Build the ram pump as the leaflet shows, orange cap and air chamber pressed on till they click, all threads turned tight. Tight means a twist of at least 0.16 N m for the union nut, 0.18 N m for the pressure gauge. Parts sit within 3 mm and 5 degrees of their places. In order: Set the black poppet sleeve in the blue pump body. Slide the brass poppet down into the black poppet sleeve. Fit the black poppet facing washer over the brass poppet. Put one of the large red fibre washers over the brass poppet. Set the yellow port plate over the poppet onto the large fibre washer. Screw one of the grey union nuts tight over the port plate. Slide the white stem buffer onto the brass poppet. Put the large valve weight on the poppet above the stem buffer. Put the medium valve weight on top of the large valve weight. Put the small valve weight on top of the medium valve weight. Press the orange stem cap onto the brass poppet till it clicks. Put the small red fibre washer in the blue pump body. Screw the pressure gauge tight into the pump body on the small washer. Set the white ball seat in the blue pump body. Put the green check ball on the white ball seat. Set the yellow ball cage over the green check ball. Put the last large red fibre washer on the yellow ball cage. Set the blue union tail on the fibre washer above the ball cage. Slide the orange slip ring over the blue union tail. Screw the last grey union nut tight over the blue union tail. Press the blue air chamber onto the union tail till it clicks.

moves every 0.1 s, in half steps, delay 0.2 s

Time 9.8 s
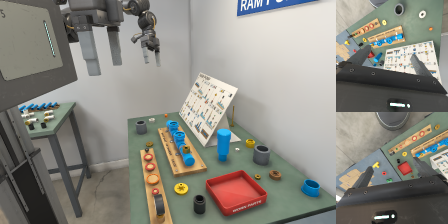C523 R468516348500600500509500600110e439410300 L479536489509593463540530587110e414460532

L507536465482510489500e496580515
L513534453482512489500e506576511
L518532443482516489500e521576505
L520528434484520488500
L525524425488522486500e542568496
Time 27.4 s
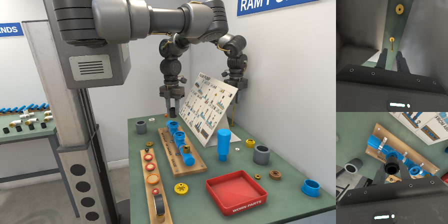C523 R501589456500600500585500447035e535494413 L583591482500600500598500522025e529495502

R500520498
R499538496
R499538496
R500526500
R498520502
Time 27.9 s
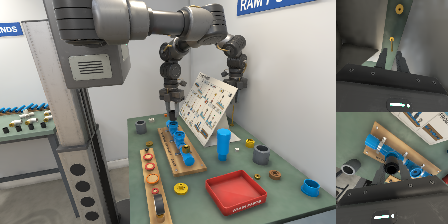C523 R501594455500600500585500447035e535497413 L582591482500600500598500522025e529495502

R498516500
R500514500
R500514498
hold
R500502500
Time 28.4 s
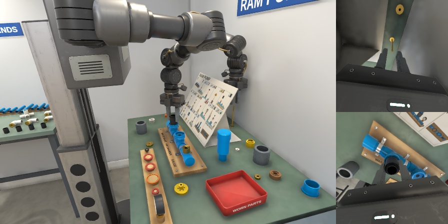C523 R501599455500600500585500447035e534501413 L582591482500600500598500522025e529495502

hold
hold
R500500500500502500514 L500516500
L500532502
L500538502
R500496500 L500532502500500500474
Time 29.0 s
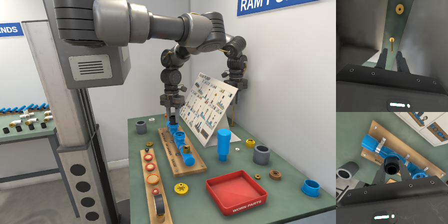C523 R501600455500600500584500446035e534502413 L583593482500600500598500522025e529496502

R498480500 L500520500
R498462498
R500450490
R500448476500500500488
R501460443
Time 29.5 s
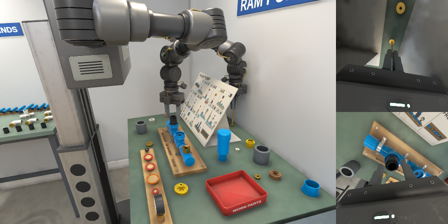C523 R501594455500600500584500446049e534499413 L583599482500600500598500522004e529501500

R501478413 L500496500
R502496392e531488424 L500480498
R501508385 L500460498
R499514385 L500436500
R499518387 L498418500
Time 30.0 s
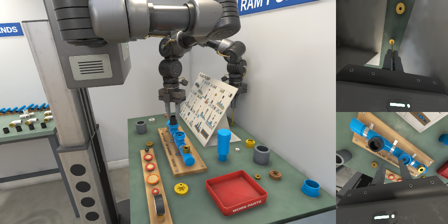C523 R501588436500600501584500446037e540492401 L583596482500600500598500522004e529500501

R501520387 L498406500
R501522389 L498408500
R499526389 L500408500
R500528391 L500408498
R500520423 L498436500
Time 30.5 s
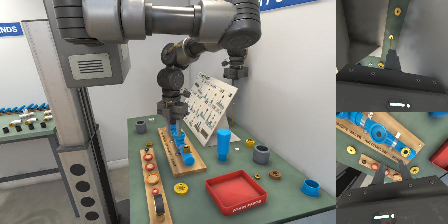C523 R501593407500600501584500446037e545498376 L583575482501600500598499522000e529485506

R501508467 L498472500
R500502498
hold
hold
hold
